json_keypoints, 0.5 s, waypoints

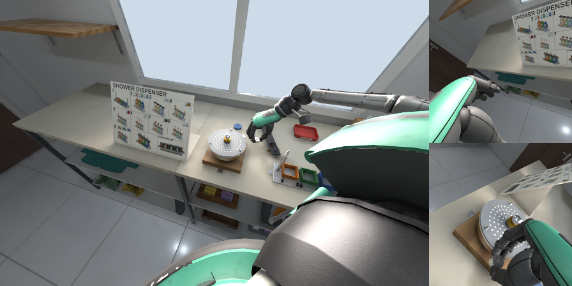R 345 -425 137, 0 0 -100, 58 82 0, 14, tips 14 32 124, 24 59 125, 6 62 125, -10 43 56, -22 42 51. L 380 196 391, 0 0 -100, -100 0 0, 96, tips 15 12 123, 21 -106 124, 4 -106 125, -13 -107 122, -28 -104 102. Base. Head -32 45. Camera 82 -43 556, 58 -37 -72, -53 -85 2
{"right": {"points": [344.9, -425.2, 256.7, 334.8, -439.0, 136.7, 354.2, -411.7, 136.6], "thumb": [14.2, 31.7, 123.7], "index": [23.9, 58.9, 125.2], "middle": [6.4, 61.5, 125.4], "ring": [-10.0, 42.8, 56.1], "little": [-22.0, 42.0, 50.5]}, "left": {"points": [380.0, 196.2, 511.3, 322.0, 196.2, 391.3, 438.0, 196.2, 391.4], "thumb": [15.1, 12.0, 123.1], "index": [21.1, -105.7, 124.2], "middle": [4.0, -106.2, 125.3], "ring": [-12.5, -106.9, 121.6], "little": [-28.1, -104.4, 102.2]}, "base": [0.0, 0.0, 0.000], "head": [-0.557, 0.785]}

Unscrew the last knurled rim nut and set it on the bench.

{"right": {"points": [342.0, -436.1, 241.4, 333.9, -441.1, 121.4, 350.9, -430.5, 121.4], "thumb": [15.7, 44.4, 120.2], "index": [22.8, 53.1, 123.5], "middle": [6.0, 54.1, 122.4], "ring": [-10.1, 42.6, 56.1], "little": [-21.7, 42.0, 50.4]}, "left": {"points": [380.4, 196.4, 511.1, 322.4, 196.3, 391.1, 438.4, 196.3, 391.2]}}
